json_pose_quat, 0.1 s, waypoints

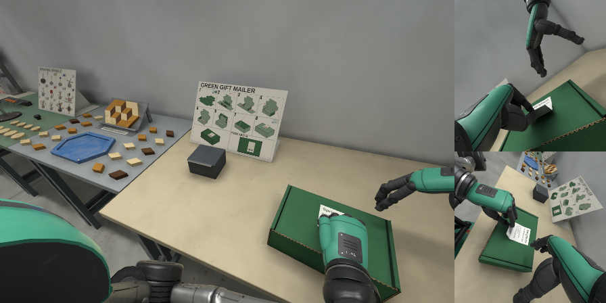R 461 -208 172, -10 -12 -99, 32 94 -14, 96, tips 15 -12 123, 21 106 124, 4 106 125, -13 107 121, -28 104 102. L 402 -82 117, 58 3 -81, -81 -3 -58, 0, tips 15 -42 124, 16 -53 125, 6 -45 64, -10 -42 58, -22 -41 52. Base. Head 26 33. Camera 113 39 513, 71 37 -60, 44 -90 -3
{"right": {"position": [0.461, -0.208, 0.172], "rotation": [0.041, -0.168, -0.983, 0.066], "gripper": 0.096, "thumb": [0.015, -0.012, 0.123], "index": [0.021, 0.106, 0.124], "middle": [0.004, 0.106, 0.125], "ring": [-0.013, 0.107, 0.121], "little": [-0.028, 0.104, 0.102]}, "left": {"position": [0.402, -0.082, 0.117], "rotation": [0.223, -0.685, 0.661, -0.211], "gripper": 0.000, "thumb": [0.015, -0.042, 0.124], "index": [0.016, -0.053, 0.125], "middle": [0.006, -0.045, 0.064], "ring": [-0.010, -0.042, 0.058], "little": [-0.022, -0.041, 0.052]}, "base": [0.000, 0.000, 0.000], "head": [0.454, 0.582]}

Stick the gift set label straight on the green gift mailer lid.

{"right": {"position": [0.452, -0.184, 0.157], "rotation": [0.042, -0.170, -0.982, 0.065], "thumb": [0.015, -0.013, 0.123], "index": [0.022, 0.106, 0.124], "ring": [-0.013, 0.107, 0.122]}, "left": {"position": [0.405, -0.078, 0.116], "thumb": [0.017, -0.048, 0.122], "index": [0.018, -0.046, 0.123], "ring": [-0.010, -0.040, 0.059], "little": [-0.021, -0.041, 0.053]}, "head": [0.449, 0.583]}
